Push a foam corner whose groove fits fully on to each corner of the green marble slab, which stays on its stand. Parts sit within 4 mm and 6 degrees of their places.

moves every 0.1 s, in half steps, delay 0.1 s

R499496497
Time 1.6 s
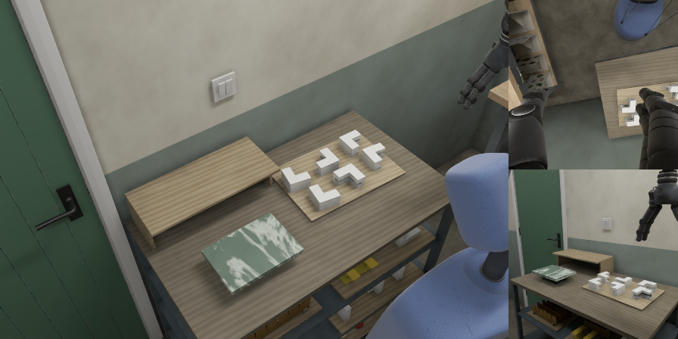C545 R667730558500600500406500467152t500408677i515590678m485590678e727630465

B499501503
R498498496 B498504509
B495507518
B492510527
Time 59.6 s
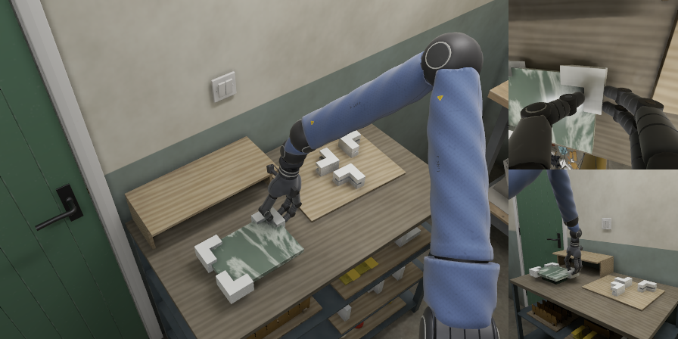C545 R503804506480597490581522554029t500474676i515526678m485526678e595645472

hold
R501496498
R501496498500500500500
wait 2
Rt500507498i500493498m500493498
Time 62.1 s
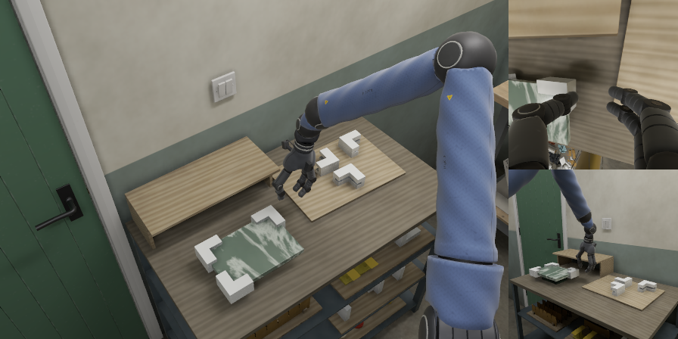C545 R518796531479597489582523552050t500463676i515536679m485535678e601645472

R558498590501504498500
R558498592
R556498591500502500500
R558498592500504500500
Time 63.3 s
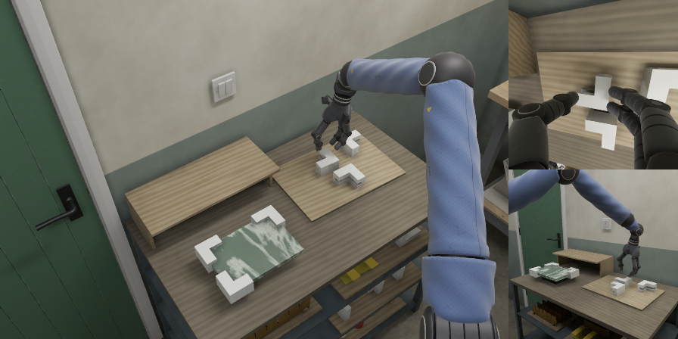C545 R552797584479597489585523547050t500463676i515536679m485535678e599665485

hold
hold
hold
hold
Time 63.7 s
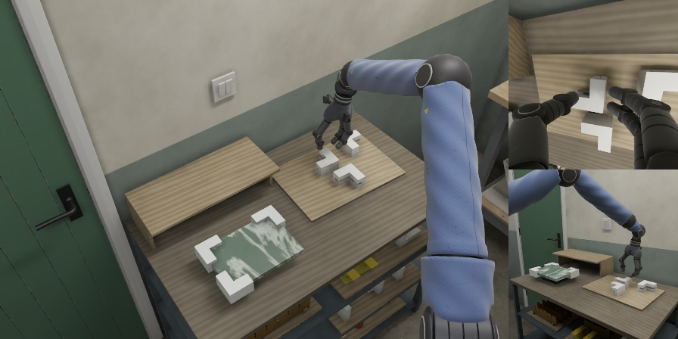C545 R553798586480597490586522546050t500463676i515536679m485535678e599666486

hold
R499496497
hold
R500496496
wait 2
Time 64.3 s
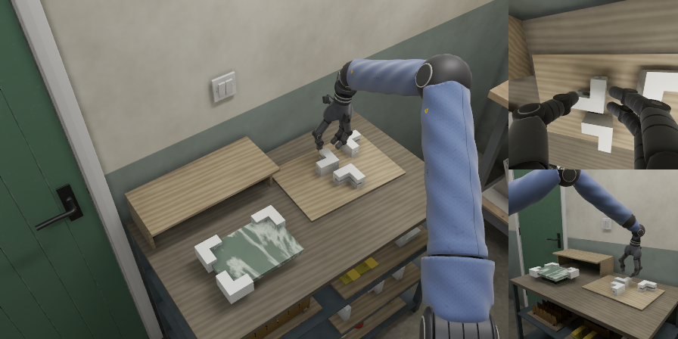C545 R552798586480597490586522546050t500463676i515536679m485535678e599666486

R499512497502498501500
R499528497
R502536497
R502534497
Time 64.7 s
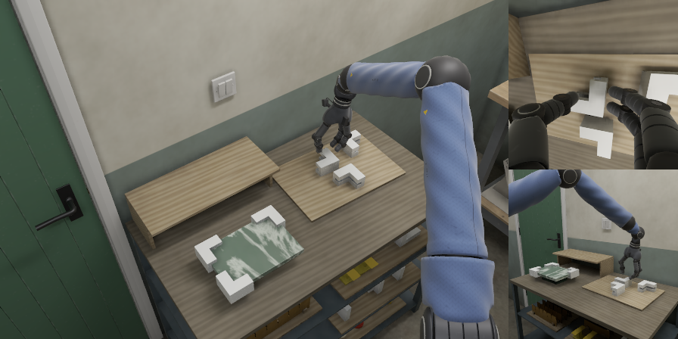C545 R552804586480597490585522547050t500463676i515536679m485535678e599669487

R502528497
R502518497
R502506497
hold
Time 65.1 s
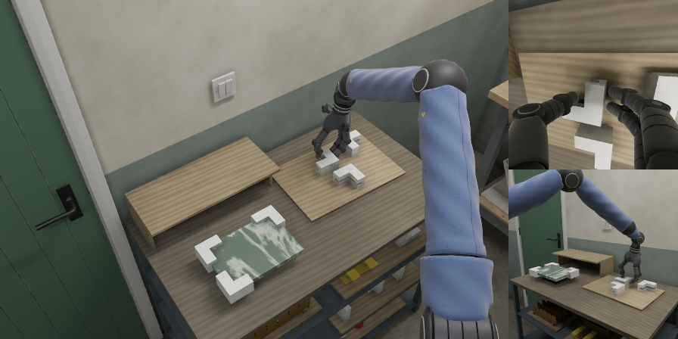C545 R552809586480597490586522547050t500463676i515536679m485535678e599671488

hold
Rt500504500i500495500m500495500
Rt500512500i500487500m500487500
hold
Ri500493499m500493499
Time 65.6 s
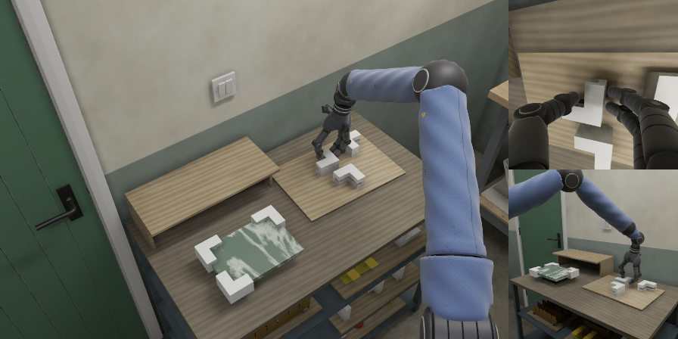C545 R552809586480597490586522547036t500470677i515529679m485529679e599671488

Rt500503499
Rt500507497i500494497m500494497
Rt500511496i500491497m500491497
hold
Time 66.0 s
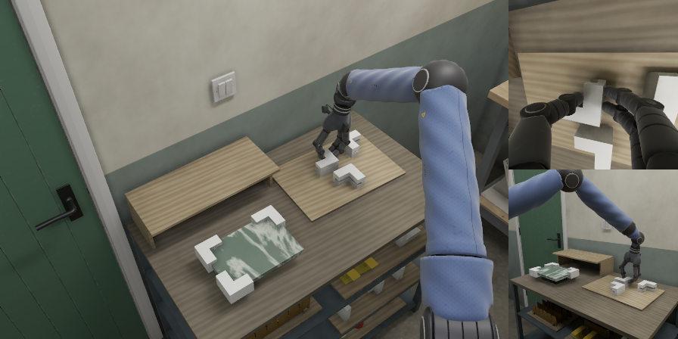C545 R552809586480597490586522547031t500472677i515526678m485526678e599671488

Rt500511497i500491498m500491498
hold
hold
R499472497
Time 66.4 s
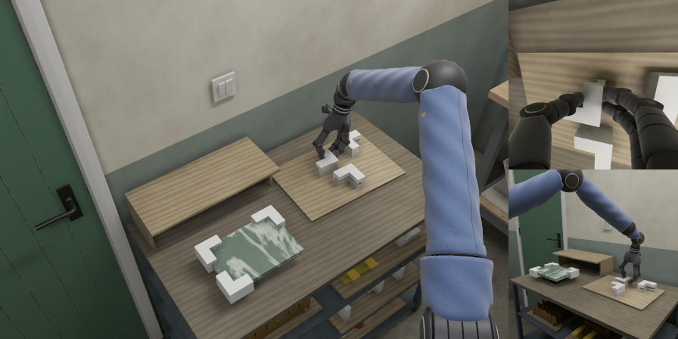C545 R552809586480597490586522547030t500473676i515525678m485525678e599671488

R500448496
R497428482
R494426461500498500500
R488444432500496500500e515454472
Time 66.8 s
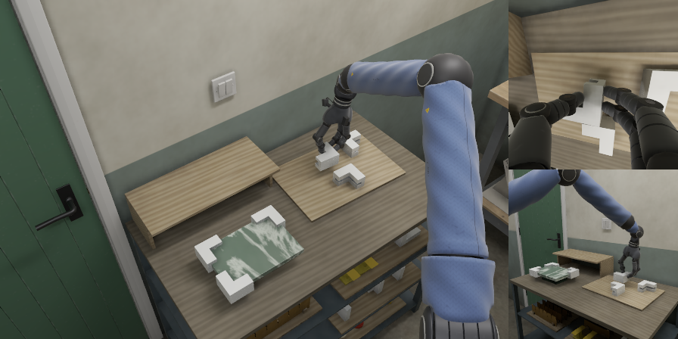C545 R551798583480597491586522547030t500473676i515525678m485525678e599665485

R482470404500496500500e523454470
R481486394e521458470
R480492391498496499500e518462471
R479496393
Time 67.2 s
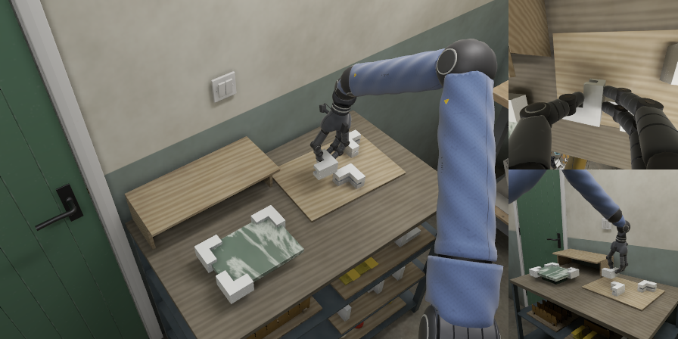C545 R547792563480598491585522549030t500473676i515525678m485525678e605651476

R477496392498496499500
R480496391
R481494390
R481494390497496501500
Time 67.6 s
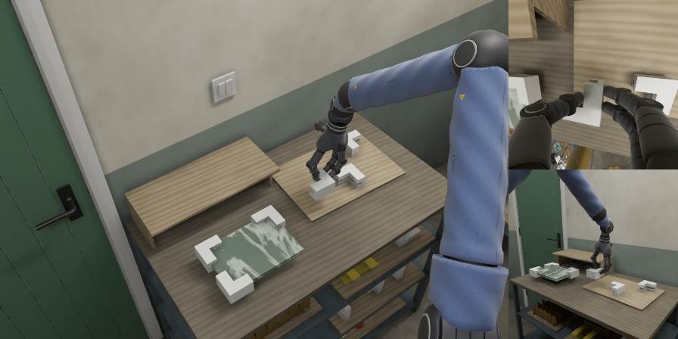C545 R542793540481598491584521550030t500473676i515525678m485525678e609641468

R480494391
R479496393498496499500
R480496391500496500500
R480496391e534500490
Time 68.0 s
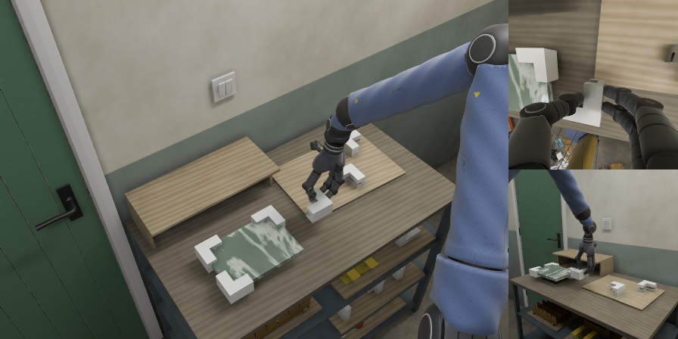C545 R537793516481598490583521552030t500473676i515525678m485525678e612634461

R482496392497496501500e555520503
R483500393497496501500e562536517
R480504399e543530517
R483520417500498500500e509524520
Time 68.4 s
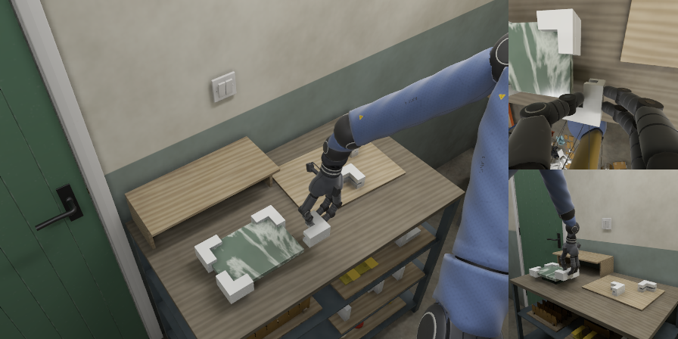C545 R532793490480597489581522554030t500473676i515525678m485525678e625637459

R488536439
R494540468498498499500
R499534490
R501520498
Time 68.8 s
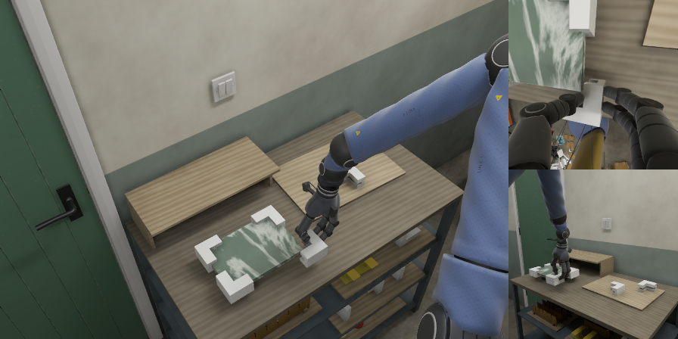C545 R530801482481598489581522555030t500473676i515525678m485525678e623640463

hold
R502496497
hold
hold
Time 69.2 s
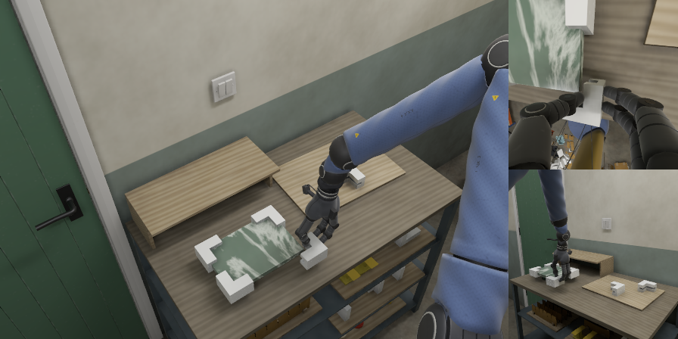C545 R530803482481598489581522554030t500473676i515525678m485525678e622642464

R498498499
R496500500
R493500500
R493500500499500502500
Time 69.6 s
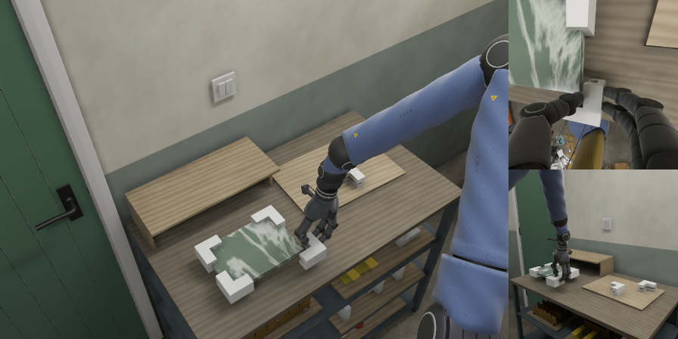C545 R529803483481598488581522554030t500473676i515525678m485525678e622642465

R493500500
R493500500
R493500500
R494500499500502500500
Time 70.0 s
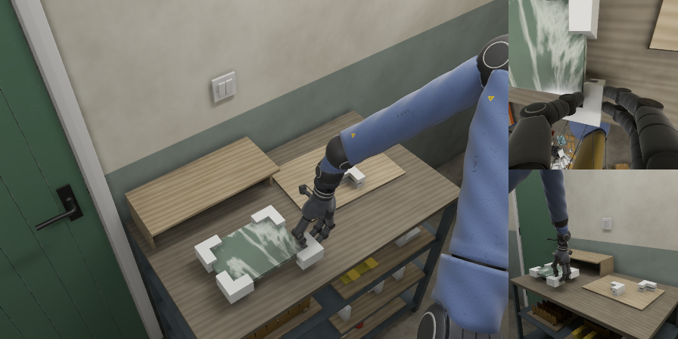C545 R527804483481597488581523554030t500473676i515525678m485525678e621644466

R493498500
R492496502
R490496501
R489496498
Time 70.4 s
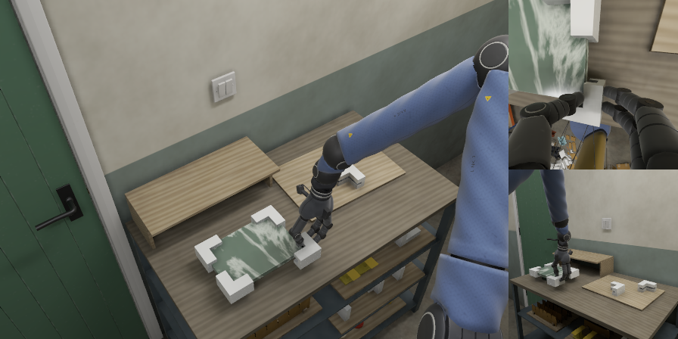C545 R526804484481597488581523554030t500473676i515525678m485525678e620644467

R491498499
R491498499
R491496499
R491496499
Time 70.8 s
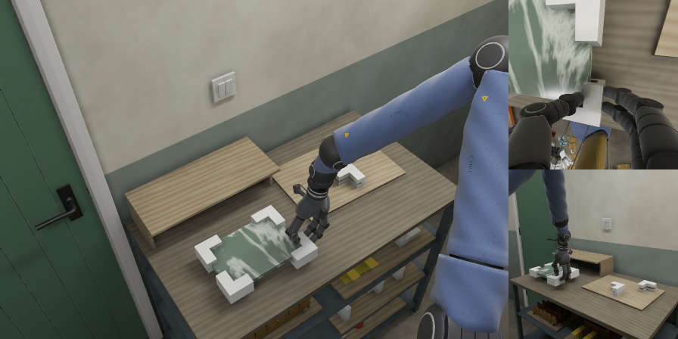C545 R523804484481597488581523554030t500473676i515525678m485525678e618645469

R491496499
R490496501
R490496501
R488496500
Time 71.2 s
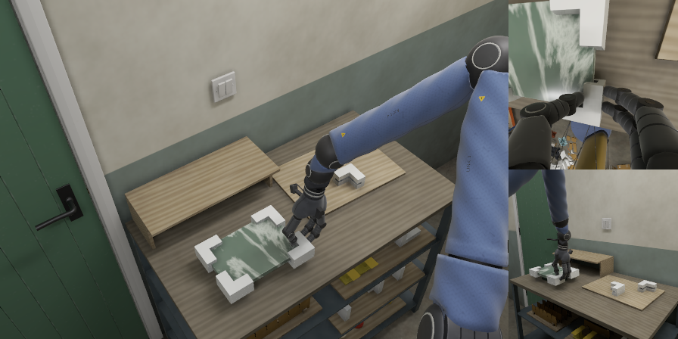C545 R521804485481597488581523554030t500473676i515525678m485525678e617646470

R488496500
R491496499
R491496499
R491496499
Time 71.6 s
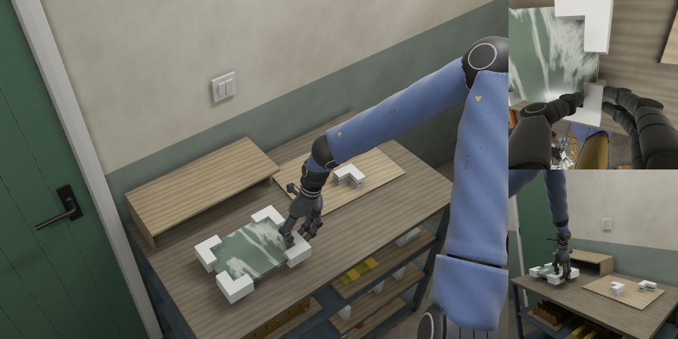C545 R518804485481597488581523554030t500473676i515525678m485525678e615647471

hold
R497496498
hold
hold
R501498498
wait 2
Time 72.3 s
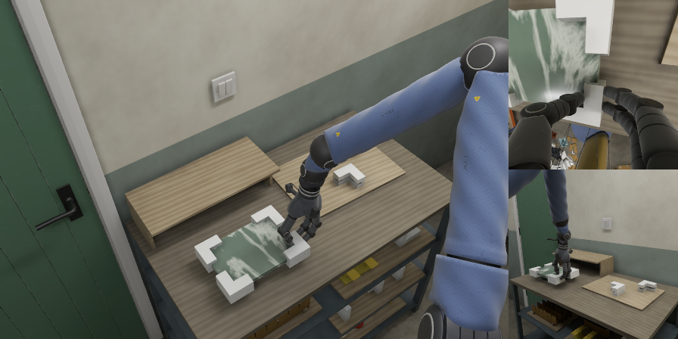C545 R518804485481597488581522554029t500474676i515526678m485526678e615647471

hold
R501496498
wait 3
Rt500507498i500493498m500493498
Rt500502499i500498499m500498499
Rt500499500i500501500m500501500
Rt500498500i500502500m500502500
Rt500497500i500503500m500503500
Rt500496500i500505500m500505500
R502498497t500492500i500508500m500508500
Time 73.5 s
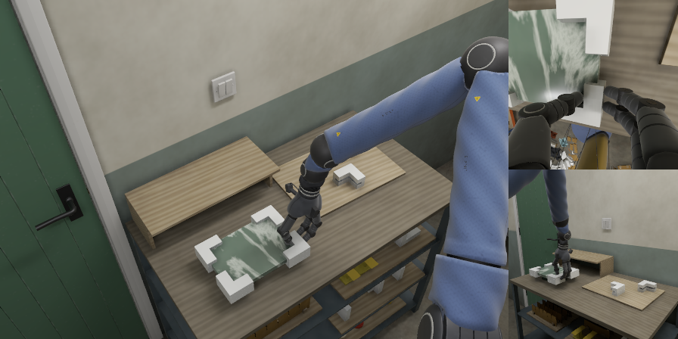C545 R518804485481597488581523554037t500470676i515529678m485529678e615647471

hold
hold
hold
R501492498
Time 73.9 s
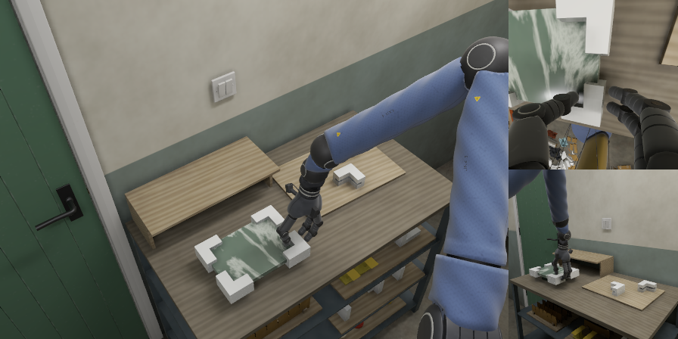C545 R518804485481597488581523554050t500463676i515536679m485536678e615647471

R499474497
R498454496
R499432497
R502418497t500497500i500503500m500503500
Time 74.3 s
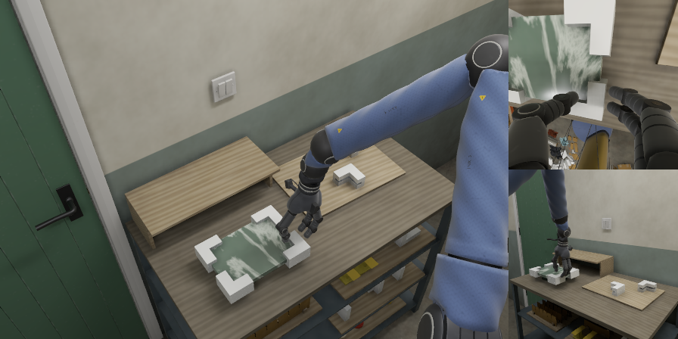C545 R517796485481597488581523554050t500463676i515536679m485536678e617642466

R504410493
R505408489e551490475
R509410482e572520493
R515420472e570526496
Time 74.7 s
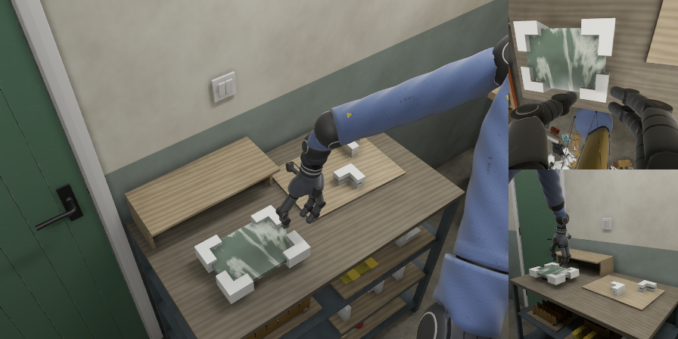C545 R518776483480597488581523554056t500460676i515539678m485538678e629639459

R520444456e566534503
R521472447e551532505
R518490452e531516500
R514498466e515504498
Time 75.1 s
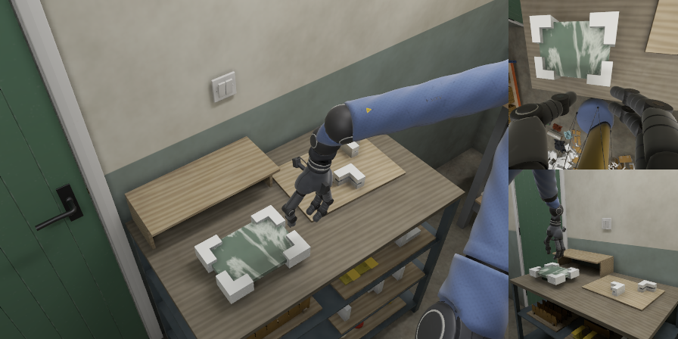C545 R522769474480597488581523554056t500460676i515539678m485539678e639643458

R507500481e506502501
hold
hold
hold
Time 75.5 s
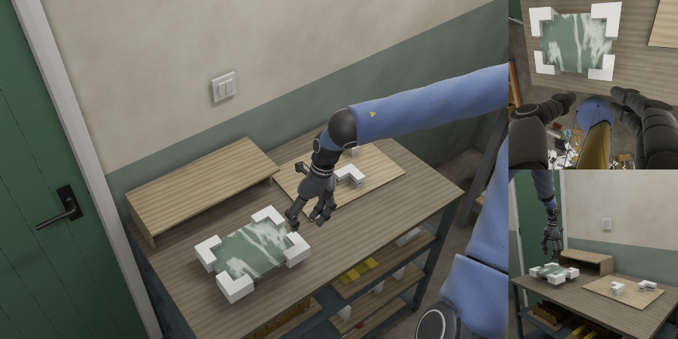C545 R523769471481597488581523554056t500460676i515539678m485539678e641643457

hold
R502496497
hold
hold
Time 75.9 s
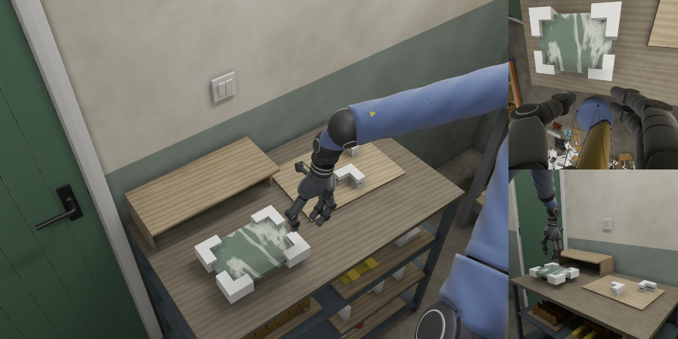C545 R523769471481597488581523554056t500460676i515539678m485539678e641643457

hold
hold
hold
hold
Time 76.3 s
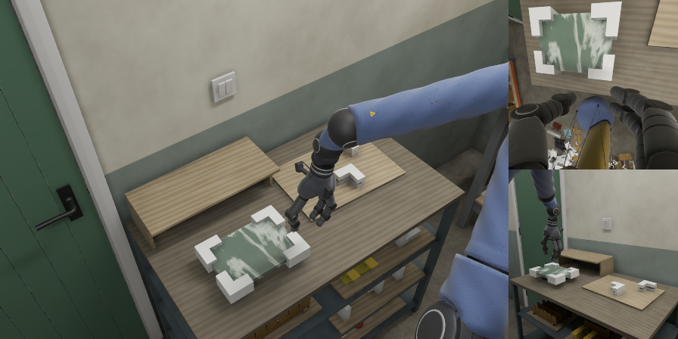C545 R523769471481597488581523554056t500460676i515539678m485539678e641643457

done
